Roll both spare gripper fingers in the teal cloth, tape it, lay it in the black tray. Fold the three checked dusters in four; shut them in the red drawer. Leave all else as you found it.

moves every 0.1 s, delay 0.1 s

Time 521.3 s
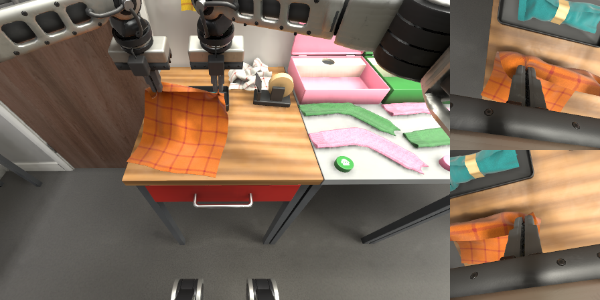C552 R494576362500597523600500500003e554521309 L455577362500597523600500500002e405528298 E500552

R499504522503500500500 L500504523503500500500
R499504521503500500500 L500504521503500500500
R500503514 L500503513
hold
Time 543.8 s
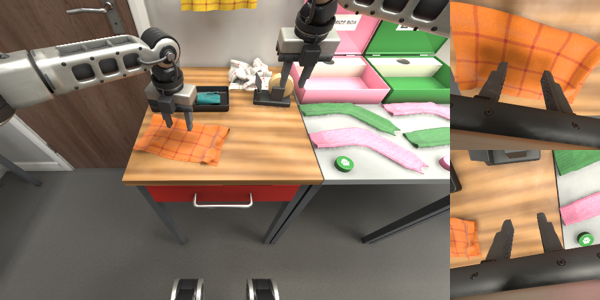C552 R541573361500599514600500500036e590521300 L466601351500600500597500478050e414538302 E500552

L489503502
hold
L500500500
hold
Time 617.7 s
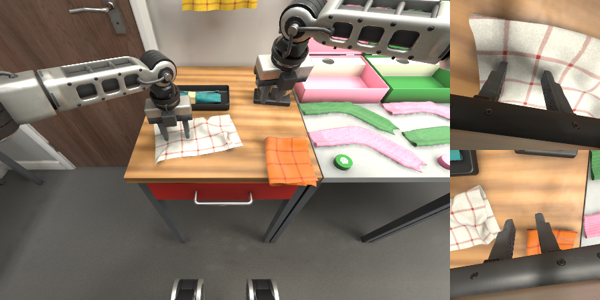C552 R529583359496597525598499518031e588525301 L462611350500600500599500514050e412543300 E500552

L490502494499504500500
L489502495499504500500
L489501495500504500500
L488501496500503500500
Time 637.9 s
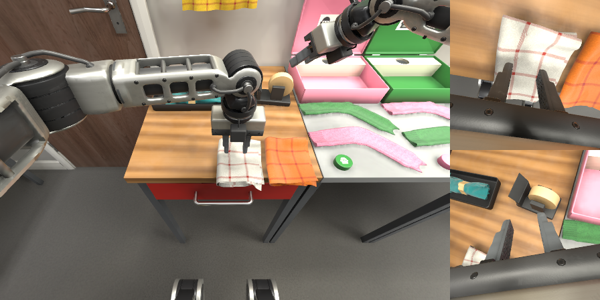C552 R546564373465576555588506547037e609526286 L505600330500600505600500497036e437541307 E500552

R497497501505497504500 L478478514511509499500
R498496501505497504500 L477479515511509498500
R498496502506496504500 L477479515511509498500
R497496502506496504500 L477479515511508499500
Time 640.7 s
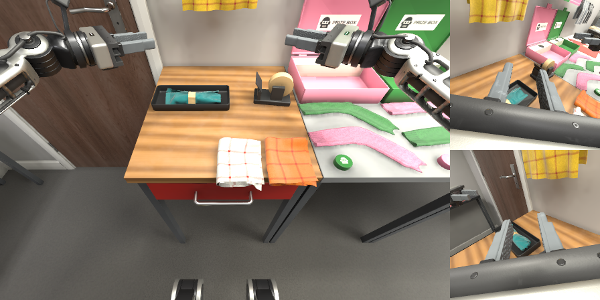C552 R538551378418506556556501583037e607556279 L454552377581510558558499419036e387552276 E500552

hold
hold
hold
hold
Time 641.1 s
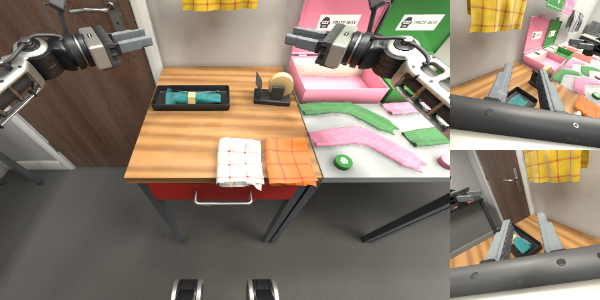C552 R537550378417503556556500583037e605558280 L453551378583504556556500417036e390557277 E500552

hold
B504500500
B515500500
B531500500
L500502503 B545500500
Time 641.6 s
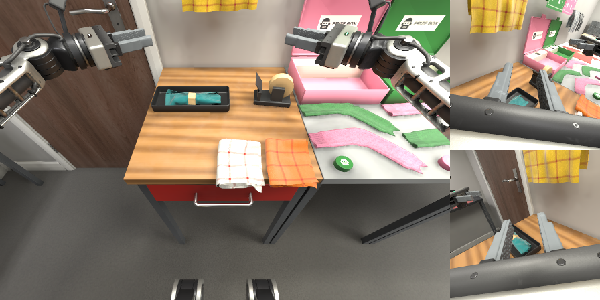C552 R538550378417503556556500583037e605558280 L453550378583504556556500417036e390557278 E500552

B553500500
B554500500
B549500500
B538500500
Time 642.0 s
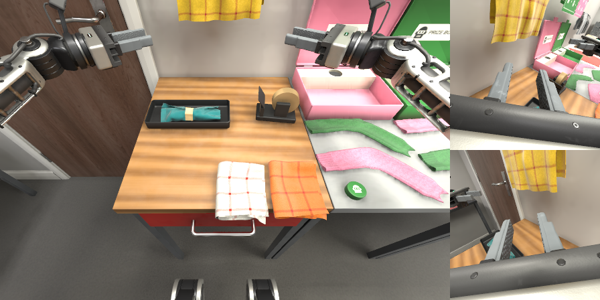C552 R538550378417503556556500583037e605558279 L453551378582504556556500417036e390556277 E500552

B523500500
hold
hold
hold
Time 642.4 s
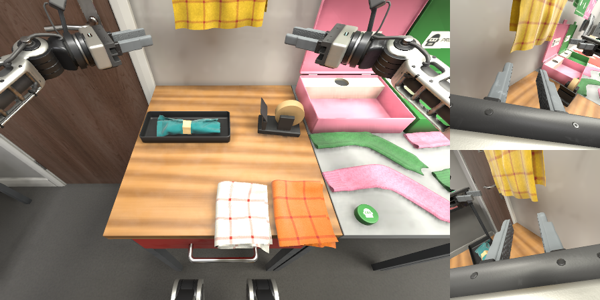C552 R538551378417503556556500583037e605558279 L453551378583504556556500417036e390556277 E500552

L500500500
hold
hold
R494499508500500500506 L506500508500500500506
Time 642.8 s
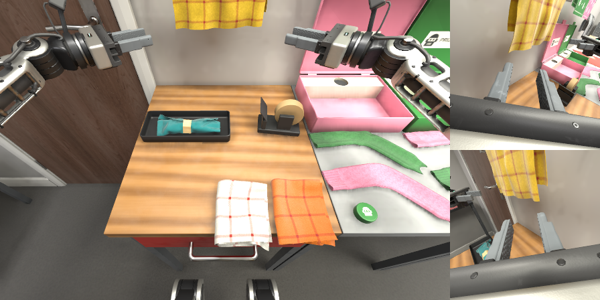C552 R537550378417503556556500583037e605558279 L453551378583504556556500417036e390556277 E500552

R487499517 L511500516
R484499521 L514500520
R485499520 L513500519
R485499518 L513500517
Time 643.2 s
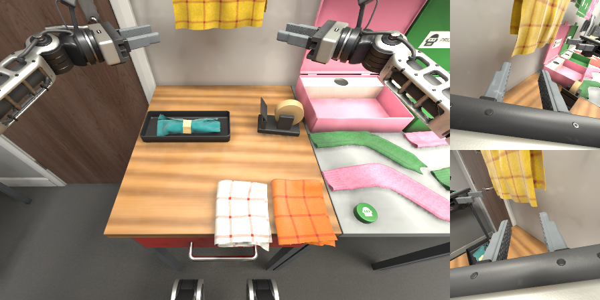C552 R533550384417503555556500583043e600557285 L457551383583504556556500417042e395556282 E500552

R486499516 L512500516
R487499513 L512500513
R488500510 L512500510
R489501508 L511500508
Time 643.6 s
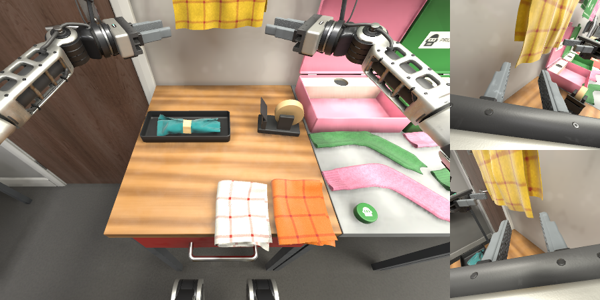C552 R527549391417503555555500583043e592556291 L462551390583504556556500417042e401556289 E500552

R489500506 L510500506
R489500506 L510501506
R489500506 L511500506
R490501506 L511501506
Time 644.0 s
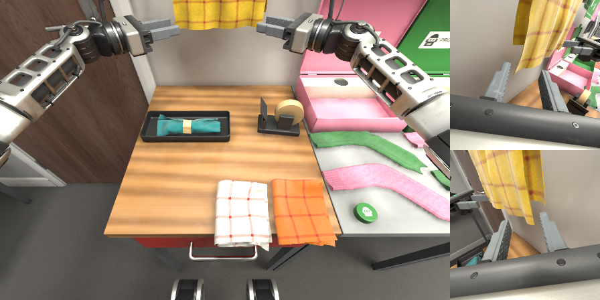C552 R522550394417503556556500583043e588556295 L467551393583504556556500417042e406555292 E500552

R490500505 L510501505
R494500503 L506501504
hold
hold
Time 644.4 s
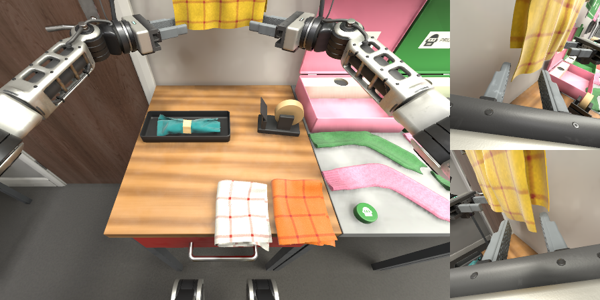C552 R518550396417503556556500583043e584555297 L471551395583504556556500417042e409555294 E500552

hold
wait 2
L500500499
hold
hold
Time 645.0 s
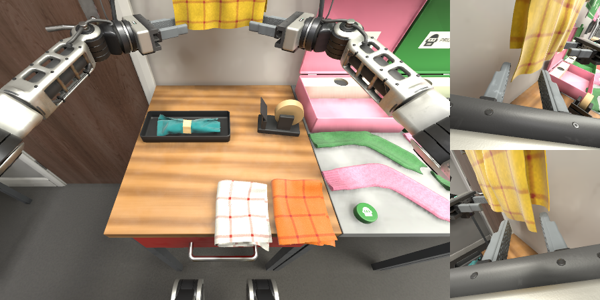C552 R518550396417503556556500583043e584555297 L471551395583504556556500417042e409555294 E500552

L500500500
R500499500
R500499500500500500494 L500500500500500500494
hold
R500500500500500500494 L500500500500500500494
hold
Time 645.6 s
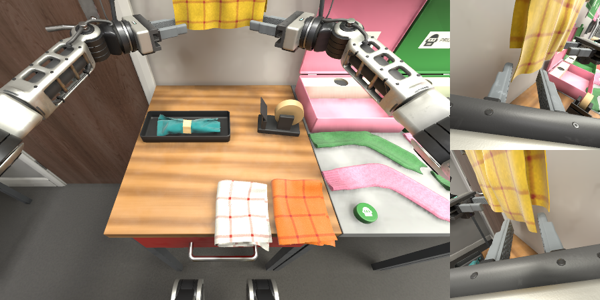C552 R518550396417503556556500583037e584555297 L471551395582504556556500417036e409555294 E500552

R500500500500500500494 L500500500500500500494
hold
R500500500500500500494 L500500500500500500494
hold
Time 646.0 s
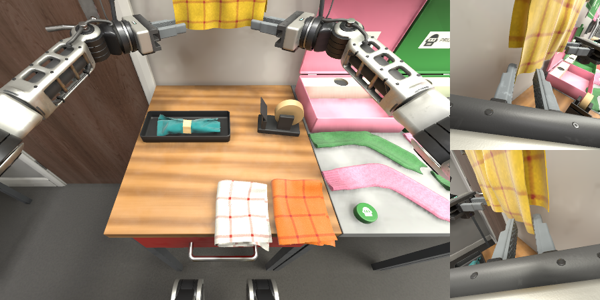C552 R518550396417503556556500583024e584555297 L471551395582504556556500417026e409555294 E500552

R500500500500500500494 L500500500500500500494
hold
R500500500500500500496 L500500500500500500495
hold
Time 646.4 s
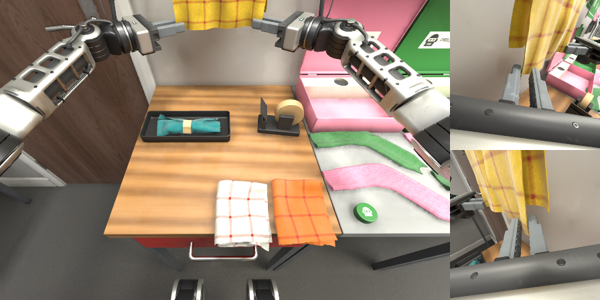C552 R518550396417503556556500583012e584555297 L471551395582504556556500417014e409555294 E500552

R500500500500500500497 L500500500500500500497
hold
L500500500500500500497
hold
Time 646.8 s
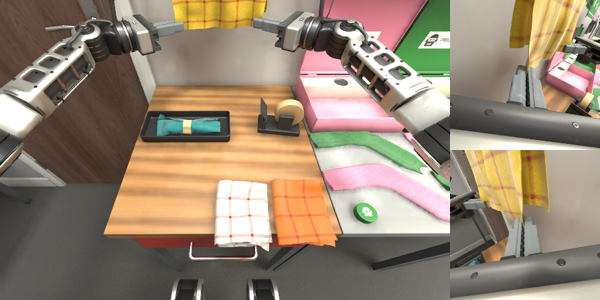C552 R518550396417503556556500583002e584555297 L471551395582504556556500417002e409555294 E500552

R500500500500500500497
L500500500500500499504
hold
R500500500500500500504
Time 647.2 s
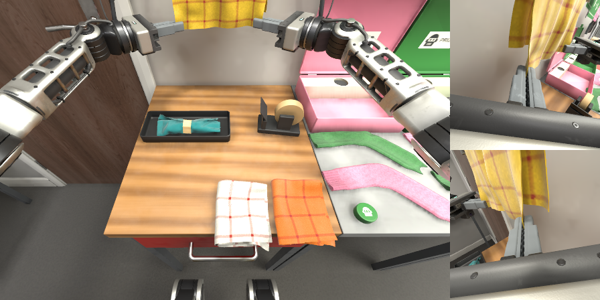C552 R518550396417503556556500583002e584555297 L471551395582504556556500417002e409555294 E500552

hold
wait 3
R501497493495500500500 L500496493495500500500
R501495486490500500500 L500492487490499500500
R501493482488500500500 L499489484489499500500
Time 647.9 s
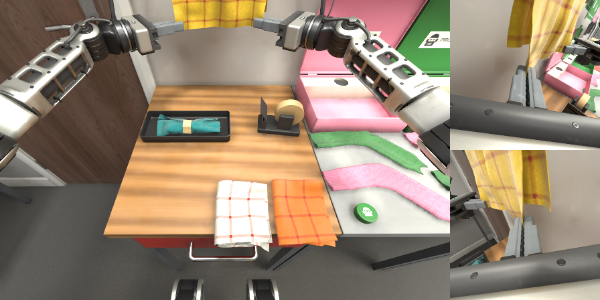C552 R519549394417506556556505583002e586554296 L471550393582506556557495418002e407555293 E500552

R501493483488500501500 L499490484489500499500
R501493484488501501500 L499491484488500499500
R500491483488501501500 L499490484487499499500
R500490483487500501500 L498488484487499499500
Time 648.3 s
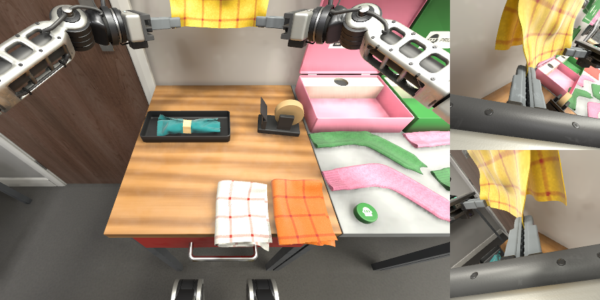C552 R519546387418515555557520580002e595548293 L471546386582515556558481421002e399548290 E500552

R500488484486500501500 L498488484487500499500
R499487484486500501500 L498487484486500499500
R499486484487501501500 L498486484486499499500
R499486484487501501500 L497486484486499499500
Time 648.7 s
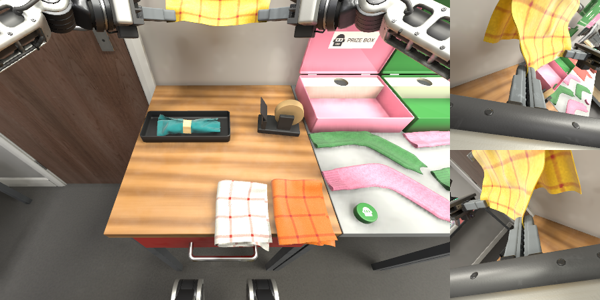C552 R519541380418524551557536574002e601539291 L470540379582525552558464427002e393539288 E500552

R499486484486501501500 L497486483486499499500
R498486484486501501500 L497486483486499499500
R498486483486500500500 L497485484487499499500
R498486483486500500500 L497485483487500499500
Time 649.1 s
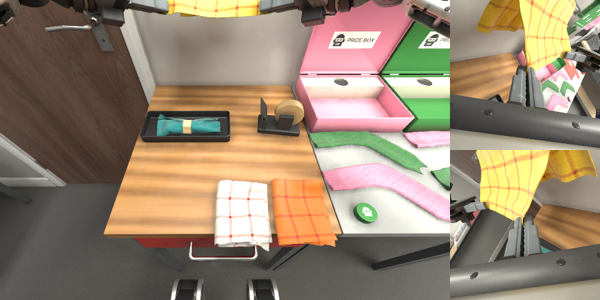C552 R518534373418533547557551564002e605530290 L468534372581534548559449437002e389531285 E500552

R497485482486501501500 L496486483486500499500
R496485482486501501500 L496486482486499499500
R495486482487501501500e502482496 L496486482486499499500
R495486483487501501500 L495486482487499499500e496486494
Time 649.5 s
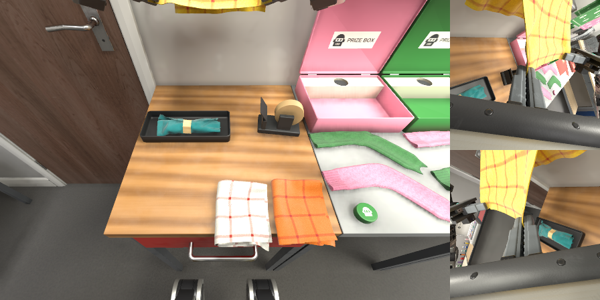C552 R517528365418541540557564551002e606522288 L467528364581542541558436450002e386525283 E500552

R496486482486500501500 L495486482487500498500e497486495
R495486482486500501500 L495486482486500498500
R495487482487501501500 L495487482486499499500
R494489481488501501500 L495489482488499499500
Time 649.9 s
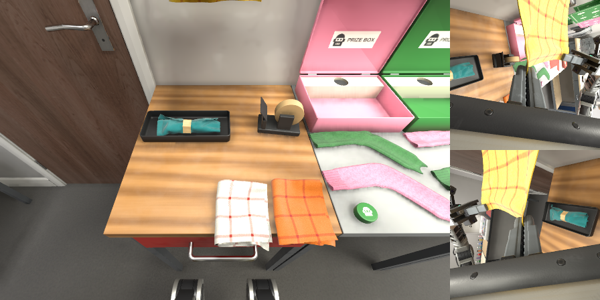C552 R515522357418547532557574537002e606516287 L465522357582547533557426464002e385519280 E500552

R495491480490500501500 L495491481490500499500
R494493480491500501500 L494492480491500499500
R494493480491500501500 L494493480491499500500
R494493480491500500500 L494494480491500500500
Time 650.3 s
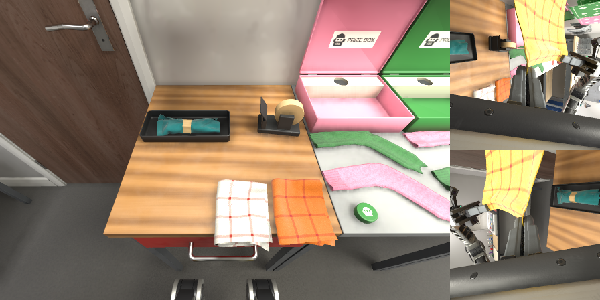C552 R512518348417551525556579524002e606512286 L462518348582551526556421477002e383517277 E500552

R494493480491501500500 L494494480491500499500
R493495480491501501500 L494494480491500499500
R494496480491500501500 L493495480492499499500
R493497481 L493498480495500500500
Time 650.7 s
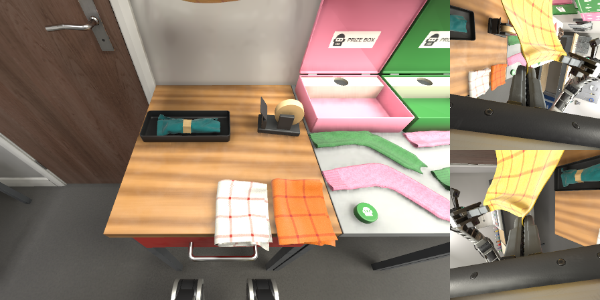C552 R509516340417553519555582513002e607509285 L459515339582553520556418488002e380516273 E500552

R492499481498500500500 L492500481498500500500
R491501481 L492501481
R492502481 L492501481
R492502482 L492502482
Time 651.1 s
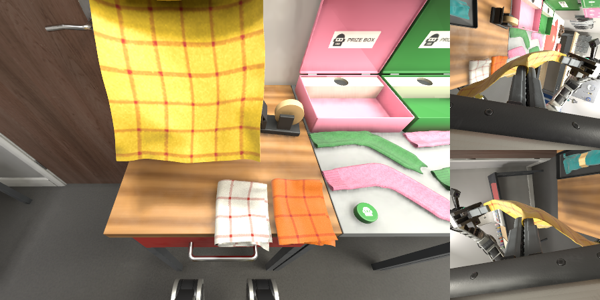C552 R506515331417553517555583510002e608508283 L456515331582553519556417490002e377517266 E500552

R492503482 L492503482
R492503481 L491503481
R492502482 L492502482
R495501489 L495501489
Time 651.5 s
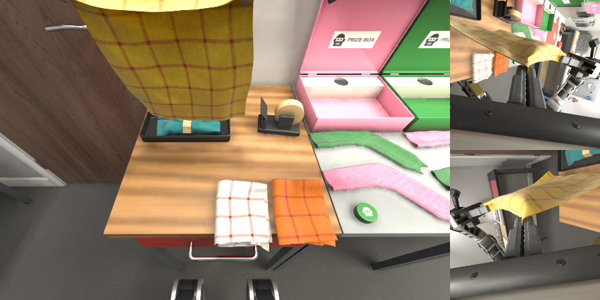C552 R502516323417553517555583510002e609507281 L452516323582553519556417490002e373519259 E500552

hold
hold
hold
hold
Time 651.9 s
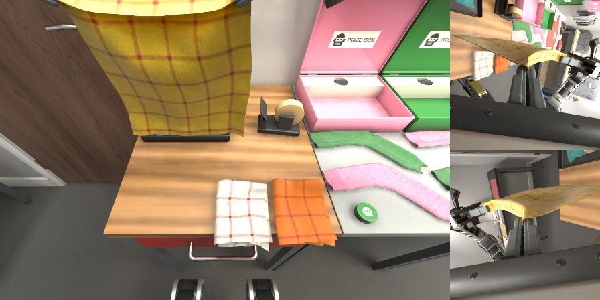C552 R502517321417553517555583510002e609506281 L452516321582553519556417490002e372520256 E500552

hold
hold
B498500500
B489500500
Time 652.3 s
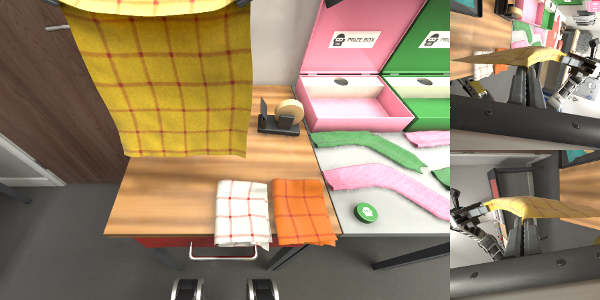C552 R502517321417553517555583510002e609506281 L452516321582553519556417490002e372520256 E500552

B475500500
B460500500
R500498497 B450500499
B447500499
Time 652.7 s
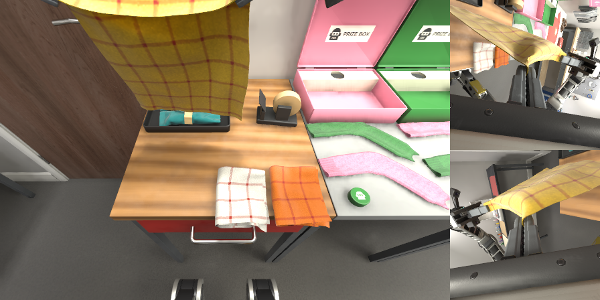C552 R502517322417553517555583510002e609506283 L452516321583553518556417490002e372520259 E500552

B450500500
B459500500
B472500500
hold
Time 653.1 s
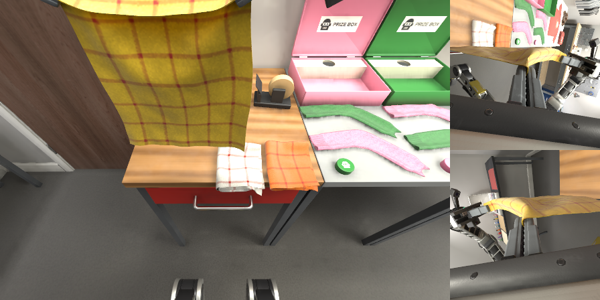C552 R502516322417553517555583510002e609506283 L452516321582553519556417490002e372520258 E500552

hold
hold
hold
hold
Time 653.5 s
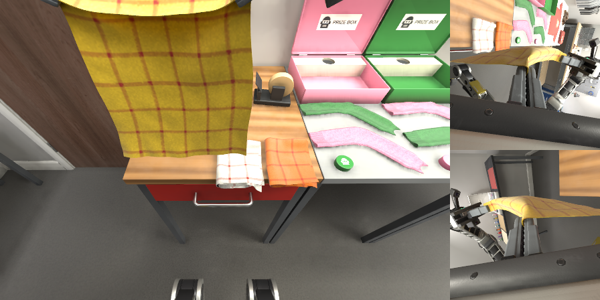C552 R502517322417553517555583510002e609506280 L452516321582553518556417490002e372520256 E500552

hold
hold
hold
hold
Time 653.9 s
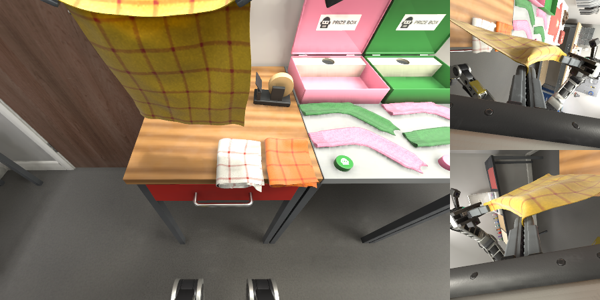C552 R502517322417553517555583510002e609506281 L452516321582553519556417490002e372520256 E500552

hold
hold
hold
R496504494499499500500 L496504494499501500500
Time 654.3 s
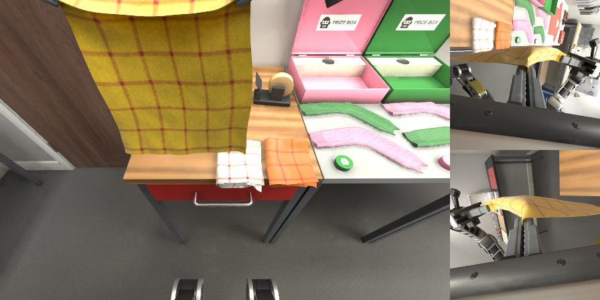C552 R502517322417553517555583510002e609506281 L452516321582553519556417490002e372520256 E500552

R491508488498499500500 L491508488497501499500
R489510485497499501500 L489510485497501499500
R490510485497498501500 L489510485497502499500
R491510485497498501500 L490510485497502500500
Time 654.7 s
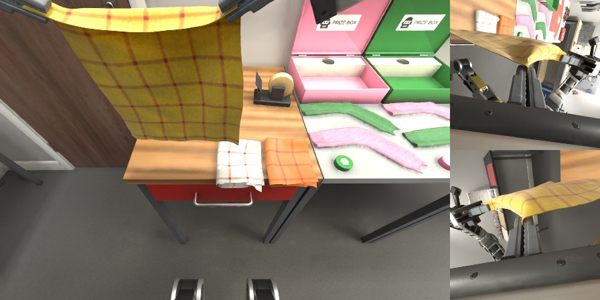C552 R498520317416553514554583508002e609506281 L448520316583553516555417492002e371521252 E500552

R490510486497498500500 L489510486496502500500
R490509486497498500500 L489510486496502499500
R490509486497499500500 L490510486497502499500
R492508487497499500500 L492509487498501500500
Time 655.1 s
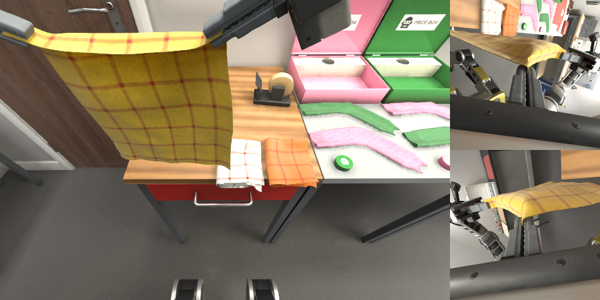C552 R494524310416553509554584506002e608507282 L443524310584553510553416495002e370524245 E500552

R493508488498499500500 L492508488498501501500
R493508489498499500500 L493507489497501501500
R493508489498499499500 L494507490
R494507490498499499500 L493508490498501501500
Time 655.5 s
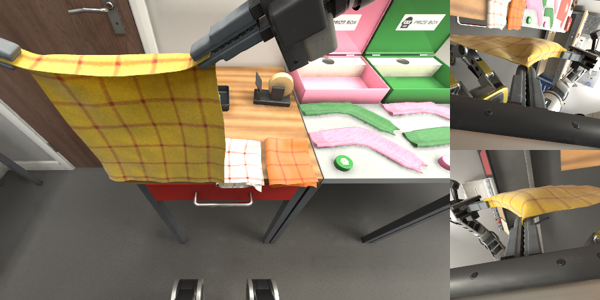C552 R491528305416554506554584504002e606506284 L440528305584554507554416497002e369525239 E500552

R494508490498499499500 L493508489498502501500
R494508489498499499500 L494507489498502501500
R494507489498499500500 L494507489498501501500
R494507489498499500500 L493508490498501501500
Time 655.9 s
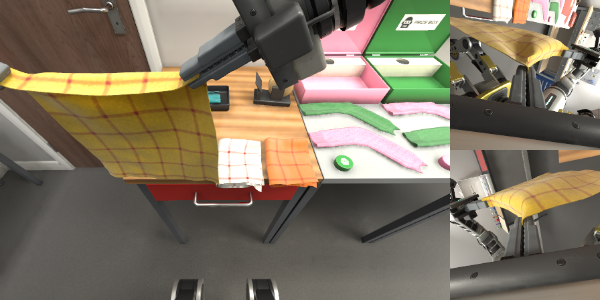C552 R488531301417555503555583502002e605505285 L437531300583555504555417498002e369526235 E500552

R494508490498499499500 L494508490498501500500
R493508490498499499500 L494508490498501500500
R494507490498499499500 L494507490498501501500
R497504494 L496504494
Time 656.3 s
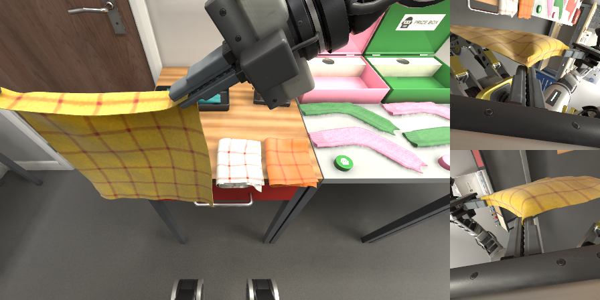C552 R485534296417556500556583501002e602504287 L435534296583556502556417500002e369527230 E500552

R499502498
L500500500
R500500500 L500500500
hold
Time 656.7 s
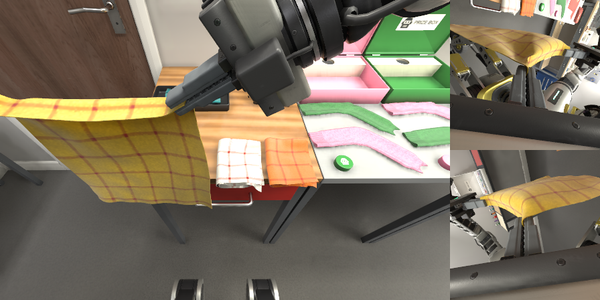C552 R484535295417556500556583500002e602503287 L434535295583556501556417500002e369527229 E500552

hold
hold
hold
R499500501 L500500501
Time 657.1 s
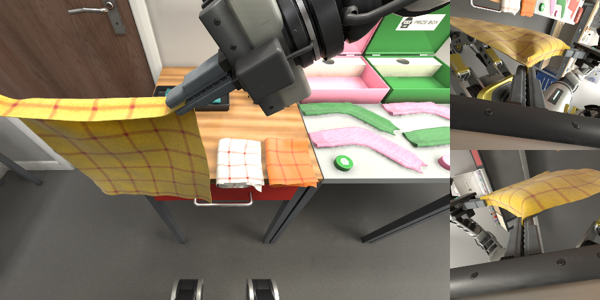C552 R484535295417556500556583500002e602503287 L434535295583556501556417500002e369527228 E500552

hold
R500500501
hold
hold
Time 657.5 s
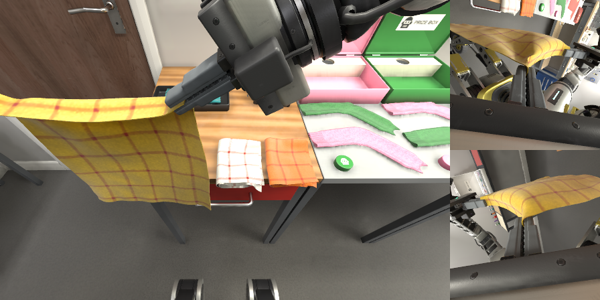C552 R484535295417556500556583501002e601503287 L434535295583556501556417500002e369527229 E500552

hold
R500507500 L500507500
R500514499 L500515499
R499518498 L499518498
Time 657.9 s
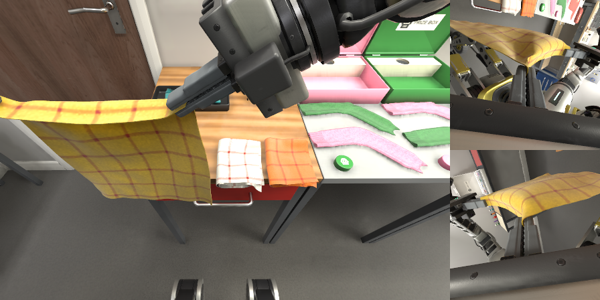C552 R484537296417556500556583500002e601504287 L434537295583556501556417500002e369527228 E500552

R499517498500499501500 L499517498499500500500
R500517499e498504502 L499517499
R501517500 L500517500
R500516500 L500516500
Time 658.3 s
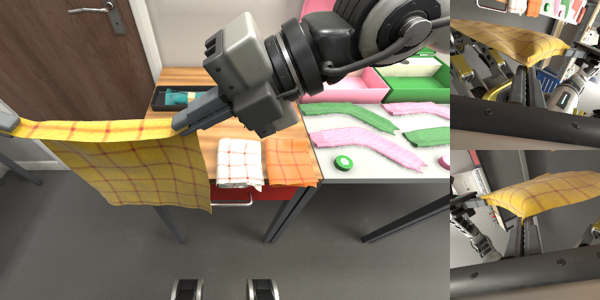C552 R484545295417555499555583501002e601506288 L434545294583556500556417501002e369527226 E500552

R500515501 L500515501
R500515502 L500515502
R500514502 L500514503
R500513504 L500514504
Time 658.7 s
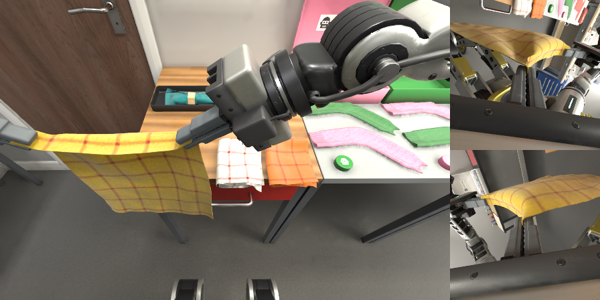C552 R484551295417555499555583501002e601508290 L434551295583556500556417501002e369527225 E500552

R500512506 L499512506
R500510511 L499509511
R500507515 L500507515501499500500
R500505518501501500500 L500505518
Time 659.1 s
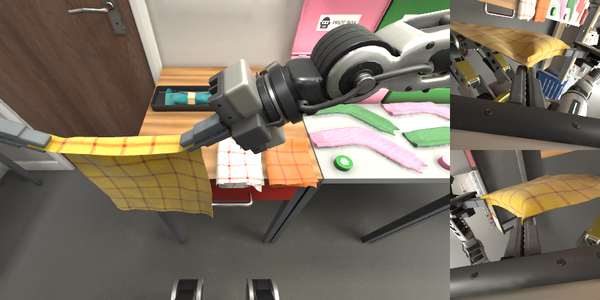C552 R484556299417556499555583501002e600511291 L434556299583556500556417501002e369527228 E500552

R500503520 L500504520501499500500
R500503521501501500500 L500503521
R500504521 L500503521501499500500
R500504521501501500500 L500504521502499500500
